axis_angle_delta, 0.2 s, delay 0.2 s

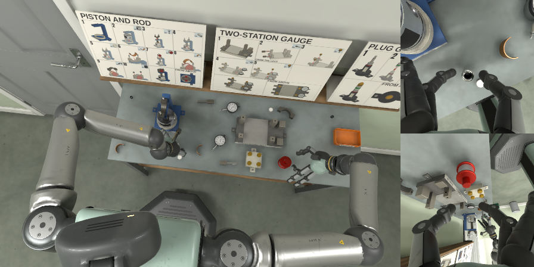R 419 -535 151, 16 56 -81, -96 27 -1, 42, tips 0 -31 145, 23 102 129, 0 29 147, -23 103 129. L 440 -4 51, 30 -16 -94, -50 -86 -1, 42, tips 0 31 145, 23 -98 133, 0 -29 146, -23 -98 133. Base. Camera 165 -145 1307, 27 3 -96, 12 -99 0

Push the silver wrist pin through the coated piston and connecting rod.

right position: 0.0 0.0 0.0; gripper: 4.2; thumb: 0.0 0.0 0.0; index: 0.0 0.0 0.0; middle: 0.0 0.0 0.0; ring: 0.0 -0.1 0.0
left position: 0.0 -0.1 0.2; gripper: 1.4; thumb: 0.0 -1.5 0.0; index: 0.0 -0.4 -0.4; middle: 0.0 1.6 0.0; ring: 0.0 -0.4 -0.4
base: 0.0 0.0 0.0
